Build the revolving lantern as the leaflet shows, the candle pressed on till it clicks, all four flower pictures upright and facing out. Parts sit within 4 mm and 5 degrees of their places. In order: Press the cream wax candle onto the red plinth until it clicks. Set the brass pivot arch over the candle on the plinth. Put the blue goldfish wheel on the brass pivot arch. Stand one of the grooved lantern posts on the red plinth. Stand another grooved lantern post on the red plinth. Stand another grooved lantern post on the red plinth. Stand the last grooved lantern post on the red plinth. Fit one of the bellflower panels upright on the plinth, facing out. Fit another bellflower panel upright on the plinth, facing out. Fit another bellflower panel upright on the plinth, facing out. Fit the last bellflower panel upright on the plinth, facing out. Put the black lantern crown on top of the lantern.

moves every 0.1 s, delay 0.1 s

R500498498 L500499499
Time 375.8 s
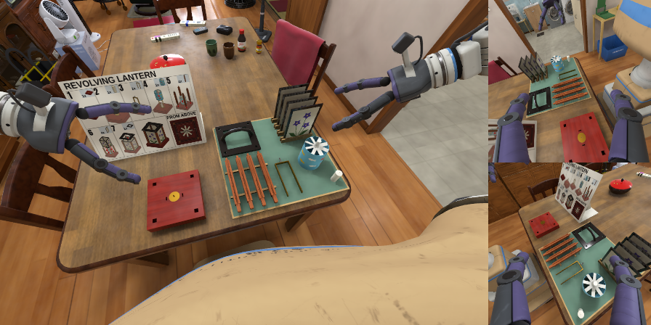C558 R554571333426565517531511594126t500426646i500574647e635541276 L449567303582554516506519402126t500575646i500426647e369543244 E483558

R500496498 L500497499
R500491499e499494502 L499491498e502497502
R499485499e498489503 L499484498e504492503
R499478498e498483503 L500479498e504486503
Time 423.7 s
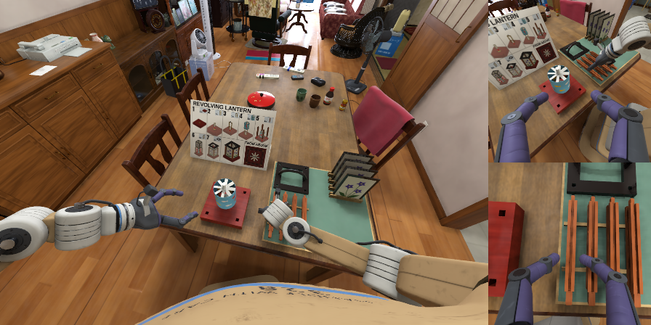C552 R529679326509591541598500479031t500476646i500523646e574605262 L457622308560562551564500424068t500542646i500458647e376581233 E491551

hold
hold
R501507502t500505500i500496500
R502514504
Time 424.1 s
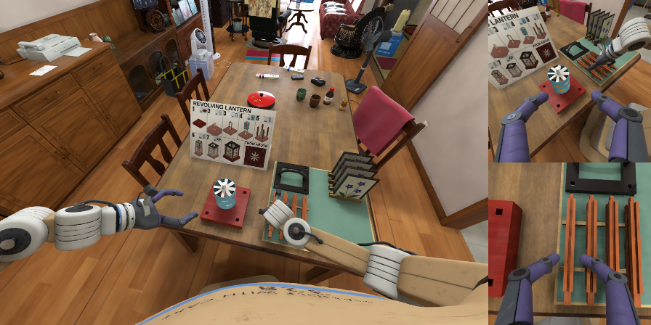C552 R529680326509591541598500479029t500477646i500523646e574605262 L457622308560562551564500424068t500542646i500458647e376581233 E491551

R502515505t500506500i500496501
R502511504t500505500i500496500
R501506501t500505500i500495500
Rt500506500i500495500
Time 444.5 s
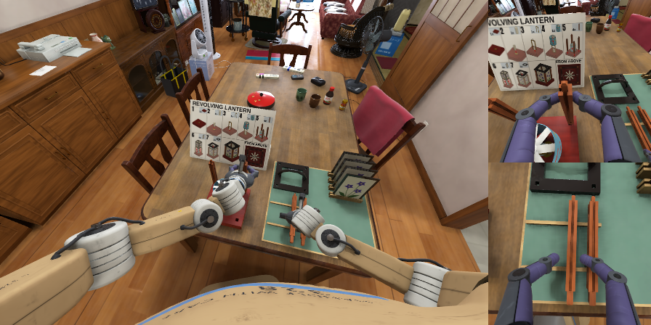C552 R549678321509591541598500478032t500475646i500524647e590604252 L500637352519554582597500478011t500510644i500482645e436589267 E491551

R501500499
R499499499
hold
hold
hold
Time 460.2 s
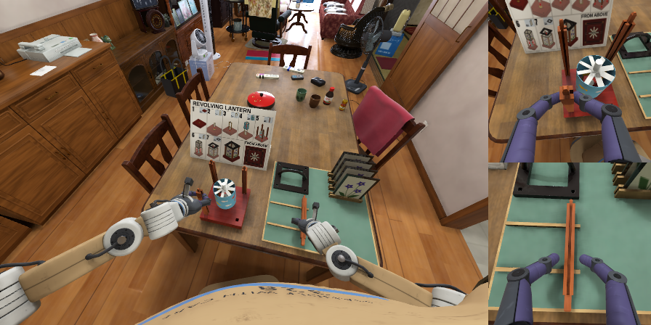C552 R560679318511585552598500478031t500476646i500523647e594604242 L460646329517572567596502473011t500511645i500483646e398593247 E491551

R501512505
R502513506t500504500i500495500
R501510505t500504500i500495500
R500505502i500495500
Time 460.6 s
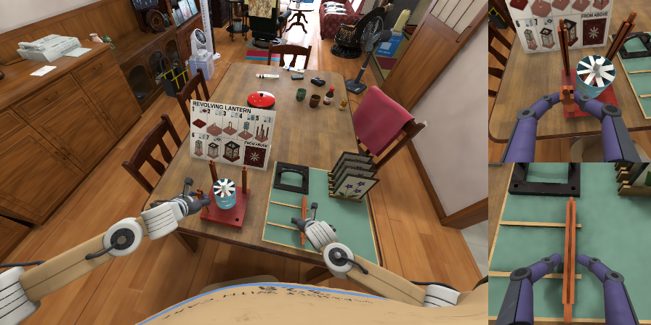C552 R561684320512585552598500478022t500480646i500518647e591605244 L460646329517572567596502473011t500511645i500483646e398593247 E491551

R500501500t500504501i500495500
Rt500504501i500495500
Rt500500499i500498499
Rt500511495i500482492
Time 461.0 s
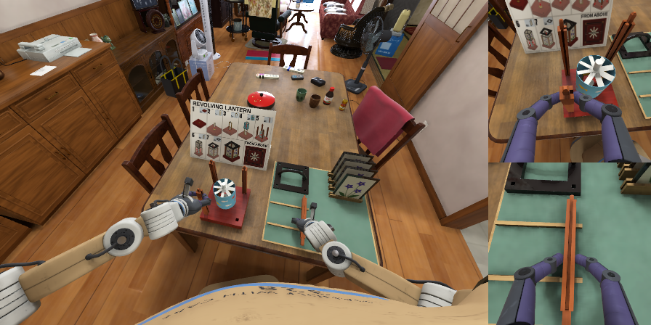C552 R561685321511585552598500478015t500483647i500515647e590605244 L460646329517572567596502473011t500511645i500483646e398593247 E491551

Rt500522488i500468481 Lt500475486i500542472
Rt500529484i500460473
Ri500461474
hold
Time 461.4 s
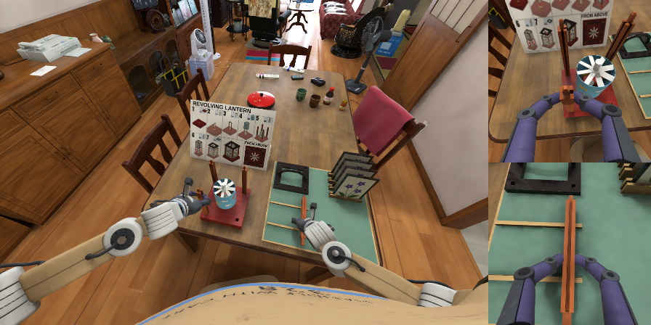C552 R561686321511585552598500478011t500485645i500513646e590605244 L460646328517572567596502473011t500511645i500484646e398593247 E491551

hold
R500493500 L500499498t500487494i500524489
R499486500500498499500 L499498498t500499500i500501500
R498476503501494499500 L499495497t500502500i500498500
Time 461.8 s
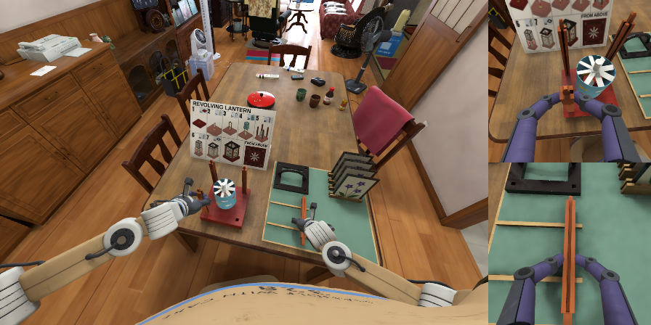C552 R561684321511585552598500478011t500485645i500513646e592604244 L460646328517572567596502473012t500512645i500483646e397593247 E491551

R494466506502488498500e521493504 L499491495500501501500t500503500i500496500
R487460509503480497500e525490507 L499484492501505503500t500513500i500491500
R479457510505473497500e525488509 L498478491503510505500t500518500i500486500
R469459507506468497500e521488509 L497473490505517507500t500513500i500491500e479485501
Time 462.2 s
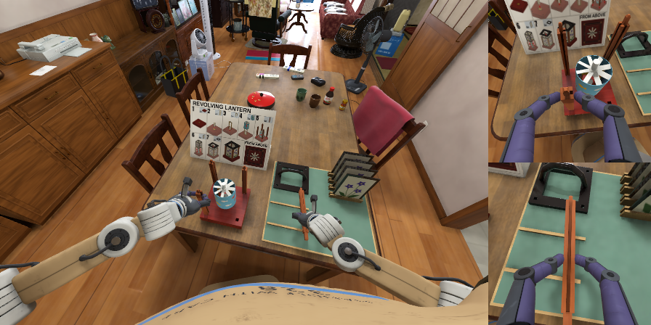C552 R556669324502583556600497501011t500485645i500513646e601600246 L460642326519572567595505469028t500521646i500476646e394591246 E491551

R460464502507465498500e517490511 L497470488507524510500i500496500e475480503
R454468498507464499500e512492513 L497470487509530512500e473476504
R451472494507464500500e508493516 L497472486510535514500e472472504
R450475490508464501500e505493519 L496474486511537515500e473470503
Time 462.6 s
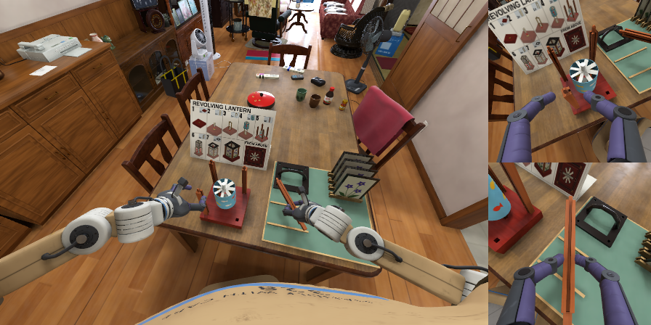C552 R539655325476577559587491548011t500485645i500513646e607597251 L459629321532568566575524438044t500531646i500470646e383582247 E491551

R450478487508464502500 L496476485512538514500e476470502
R450480486507464502500 L496479484512538513500
R450482484506464503500 L495481483512538512500
R451483483505464504500 L494483482513538511500
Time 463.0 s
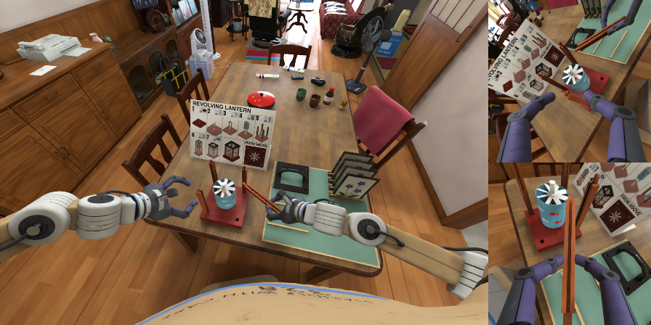C552 R517646320447570547553484583011t500485645i500513646e606595261 L458620315551566555526548416044t500531646i500470646e373570246 E491551

R453485482505466505500 L493486481513537509500
R453486480504465506500 L492489479514538507500
R455488479503466506500 L491492478514537504500
R456489476503466506500 L489496477515536502500
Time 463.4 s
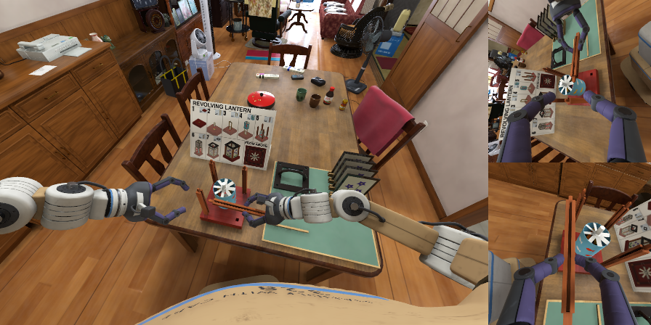C552 R497640311425564520508479597011t500485645i500513646e597594273 L455615306567565535475565428044t500531646i500470646e368562243 E491551

R459491474502468506500 L488500476515536500500
R465493474501471506500 L488505475516535497500
R472495477501475505500 L488510474517534494500
R483496482501483504500 L491515475516529492500
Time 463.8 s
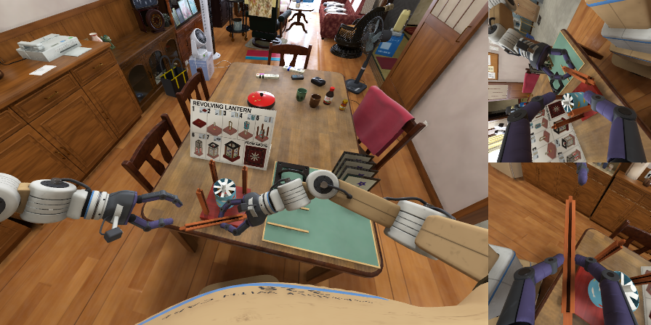C552 R480637300419557487468475591011t500485645i500513646e584592284 L451616295580559511448578465044t500531646i500470646e367560241 E491551

R491497487500489503500 L496517478514525492500
R497499493 L501516482512520493500e508505513
L503514487509515494500
L505510491505508496500
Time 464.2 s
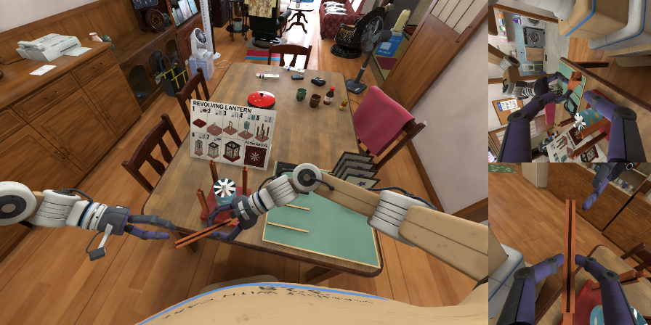C552 R477637295419554476457473586011t500485645i500513646e580591286 L449623287587548494451587499044t500531646i500470646e369563245 E491551

L506506495
hold
hold
R501498499 L501499499
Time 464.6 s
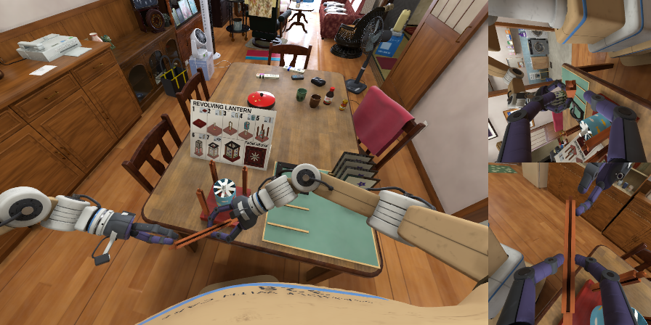C552 R476637295419554476457473586011t500485645i500513646e580591286 L451626285588546491454589504044t500531646i500470646e370564245 E491551

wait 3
L502499499
R502499499 L503499499
hold
hold
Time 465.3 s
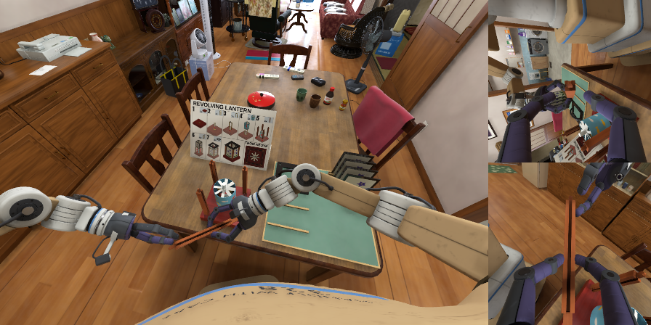C552 R477637295419554476457473586011t500485645i500513646e580591286 L451626285588547491454588504044t500531646i500470646e370564245 E491551

hold
L506501498t500496500i500505500
L511504498500500499500
L514506498499499498500t500496500
L514507498499499498500t500496500i500504500
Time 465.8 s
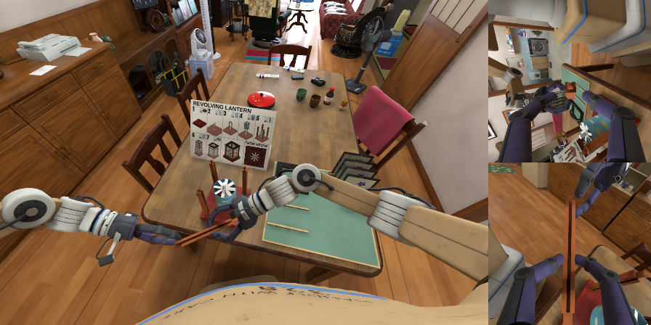C552 R477637295419554476457473586011t500485645i500513646e580591286 L454628285589546491455589503037t500527646i500474646e372567246 E491551

L511505497t500496500i500504500
L508503498t500496500i500504500
L505501499t500496500i500504500
Lt500496500i500504500
